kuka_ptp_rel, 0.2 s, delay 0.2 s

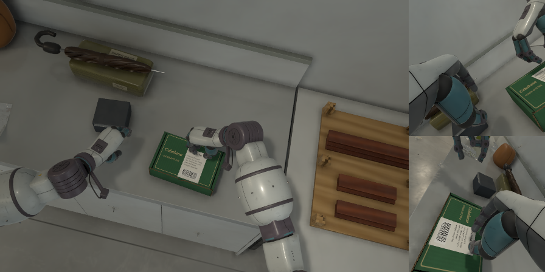R joints 54 38 -47 89 81 -72 -44, 690 -140 141, 0 -1 -100, 22 98 -1, 20, tips 22 35 153, 30 75 155, 6 76 154. L joints 30 43 -44 128 -2 -62 54, 612 105 194, 46 -9 -88, -87 17 -47, 30, tips 21 -23 153, 22 -93 155, 9 -54 93. Torso joints 560. Base. Camera 178 -191 1342, 43 4 -90, 29 -95 9

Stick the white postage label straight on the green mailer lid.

R: PTP_REL {A1 -0.39, A2 -0.45, A3 -0.24, A4 -0.93, A5 -0.42, A6 0.50, A7 -0.14}
R: GRIP(6.1)
R: SET_thumb({thumb_x -0.5, thumb_y 3.4, thumb_z 0.0})
R: SET_index({index_x 0.0, index_y -4.0, index_z 0.1})
R: SET_middle({middle_x 0.0, middle_y -3.2, middle_z 0.1})
L: PTP_REL {A1 -0.03, A2 0.07, A3 0.04, A4 0.00, A5 0.04, A6 0.08, A7 0.04}
L: GRIP(30.6)
